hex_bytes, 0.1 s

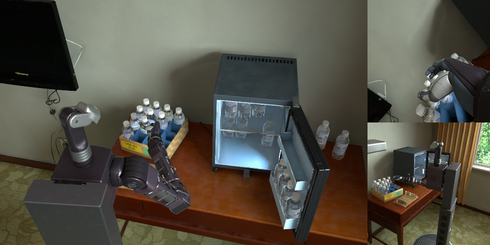R -230 1177 1360, -75 -1 66, 66 -3 75, 42, tips 13 12 104, 20 66 105, 6 67 105, -9 34 55, -19 34 49. Base. Camera 1425, -2 66 75, 100 3 0

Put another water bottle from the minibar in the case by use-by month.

8508366E279B7E97CD79E800800800800800800800800800800800800800800800800800800
